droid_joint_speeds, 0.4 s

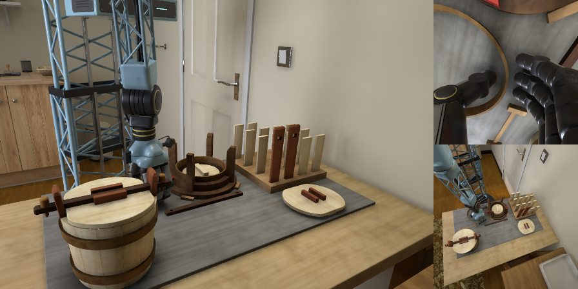R joints 29 77 4 109 31 -7 -58, 502 -208 36, 0 0 -100, 100 -2 0, 26, tips 0 -26 176, 30 23 178, 0 23 178, -30 23 178. Torso joints 865. Base. Camera 1130 -681 471, -59 73 -34, 77 63 3

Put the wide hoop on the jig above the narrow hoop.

[0.00, 0.00, 0.00, 0.00, 0.00, 0.00, 0.00, 0.92, 0.000, 0.016, 0.000, 0.000, -0.016, 0.000, 0.000, -0.014, 0.000, 0.000, -0.018, 0.000, 0.000, 0.000, 0.000, 0.000]
